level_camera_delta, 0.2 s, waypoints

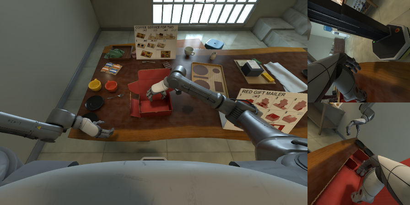R 21 615 425, 0 100 7, -100 0 -10, 59, tips 12 13 134, 25 88 135, 6 88 135, -12 89 132. L -288 647 232, 35 79 50, -74 -10 67, 64, tips 12 -11 134, 25 -91 135, 7 -91 135, -11 -92 131. Base. Head 0 57. Camera 756, 0 84 54, 100 0 0

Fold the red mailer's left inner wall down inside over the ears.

R527539503500500499501t499500500m500500500r500500500 L500500500500500500499t500500500i500500500m500500500r500500500 E501500
